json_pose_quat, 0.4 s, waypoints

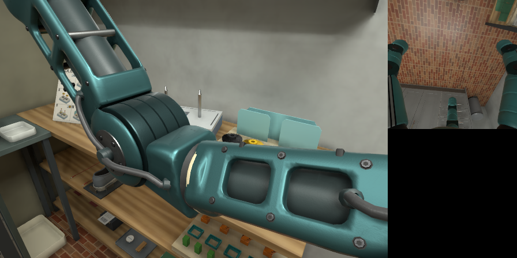R 159 -478 1040, 0 0 -100, 100 0 0, 148, tips 0 -84 153, 73 42 153, -73 42 153. Base. Camera 68 -462 1366, 49 74 -45, 84 -55 0
{"arm": {"position": [0.159, -0.478, 1.040], "rotation": [0.000, -0.707, -0.707, -0.001], "gripper": 0.148, "thumb": [0.000, -0.084, 0.153], "index": [0.073, 0.042, 0.153], "middle": [-0.073, 0.042, 0.153]}, "base": [0.000, 0.000, 0.000]}

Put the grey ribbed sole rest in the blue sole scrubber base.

{"arm": {"position": [0.157, -0.477, 1.040], "rotation": [0.000, -0.707, -0.707, 0.000]}, "base": [0.092, 0.005, 0.105]}
